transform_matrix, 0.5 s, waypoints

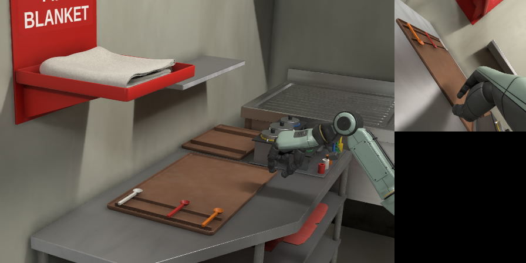R 400 376 75, 35 21 -92, 20 94 29, 8, tips 19 36 149, 21 75 151, 8 52 90, -13 48 79. Base. Camera -1286 713 716, 95 -5 -30, -3 -100 5
matrix: -0.917 0.199 0.345 0.400 0.282 0.937 0.208 0.376 -0.282 0.288 -0.915 0.075; gripper: 0.008; thumb: 0.019 0.036 0.149; index: 0.021 0.075 0.151; middle: 0.008 0.052 0.090; ring: -0.013 0.048 0.079
base: 0.000 0.000 0.000

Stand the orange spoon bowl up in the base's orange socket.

matrix: -0.864 0.498 -0.077 0.260 0.477 0.858 0.191 0.514 0.161 0.129 -0.979 0.065; index: 0.020 0.076 0.151
